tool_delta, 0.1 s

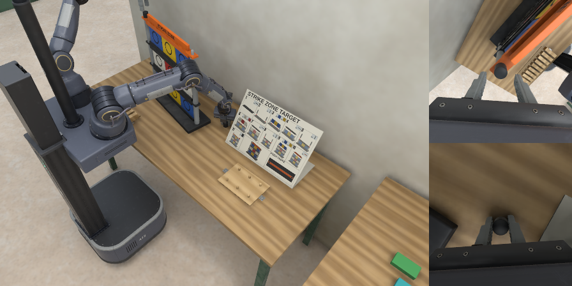R 56 1207 1270, 7 96 28, 97 0 -25, 27. L -361 725 1627, 0 100 0, -25 0 -97, 51. Base. Camera 1227, 0 73 68, 100 1 0

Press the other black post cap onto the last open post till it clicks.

R509500472500500500485 L490506490500500493500 B500500500
